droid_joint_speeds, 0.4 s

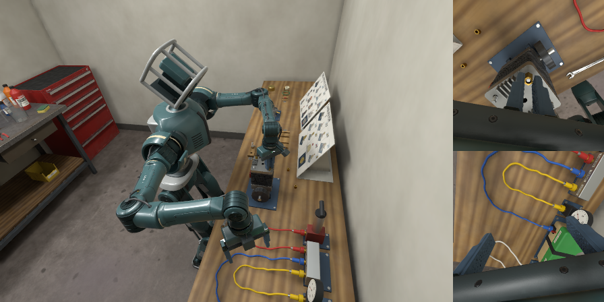R joints 124 75 -112 88 -84 95 -113, 452 -484 309, 12 -1 -99, 82 57 9, 110. L joints 95 9 -89 85 95 -92 -152, 451 -25 232, -1 0 -100, -74 -67 0, 13. Torso joints 429. Base. Camera 548 -825 992, -27 73 -63, 96 28 -9

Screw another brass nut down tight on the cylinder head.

[0.00, 0.00, 0.00, 0.00, 0.00, 0.00, 0.00, 0.00, 0.00, -0.01, 0.00, -0.01, 0.00, -0.01, -0.01, 0.79, 0.000, 0.000, 0.000, 0.000]
